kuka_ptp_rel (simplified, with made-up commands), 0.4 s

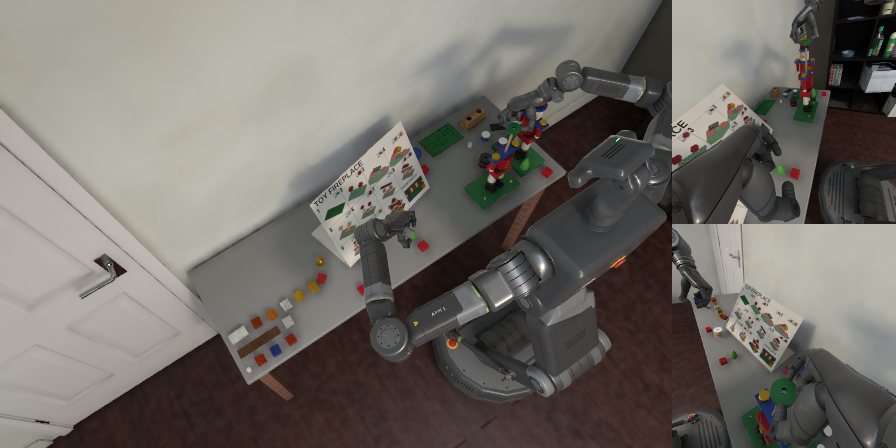R joints 75 67 -69 113 103 -60 14, 402 -186 364, -26 31 -91, 80 60 -3, 22, tips 16 22 106, 17 72 108, 6 46 62, -10 43 56, -22 42 51. L joints 21 76 -28 112 115 -64 -22, 322 267 277, -35 -30 -89, -64 77 0, 24, tips 16 -20 106, 16 -74 108, 6 -44 74, -10 -40 66, -22 -39 60. Torso joints 385. Base. Camera -170 735 1684, 42 -18 -89, -54 -83 -8

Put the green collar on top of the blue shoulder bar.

R: PTP_REL {A1 -1.11, A2 0.05, A3 -0.36, A4 -0.04, A5 -0.60, A6 1.03, A7 -0.57}
R: GRIP(7.1)
L: GRIP(24.3)
